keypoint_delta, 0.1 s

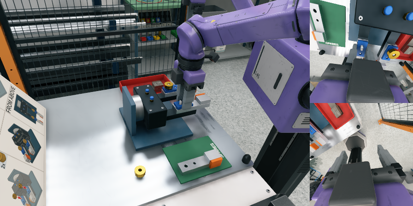R 154 268 839, 0 100 0, -4 0 100, 94. L 107 397 529, 0 100 0, -37 0 93, 28. Base. Camera 502, 3 61 79, 100 -5 0

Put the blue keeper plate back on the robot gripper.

R500500500 L500500500495500513505500487 B500500500
